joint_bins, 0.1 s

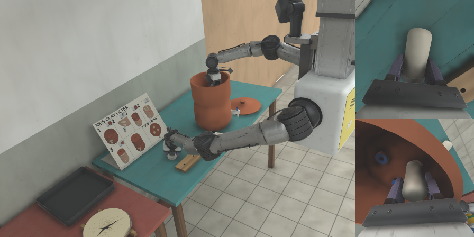R joints 102 12 -123 49 120 -76 150, 696 -144 278, 0 0 -100, -87 50 0, 47. L joints 63 22 -78 40 77 -44 -32, 735 240 32, 42 -21 -88, -70 -69 -17, 50. Torso joints 334. Base. Camera -347 1138 1086, 64 -58 -51, -73 -67 -14

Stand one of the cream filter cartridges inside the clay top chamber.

128 128 128 128 128 128 128 153 128 128 128 128 128 128 128 113 128 128 128 128
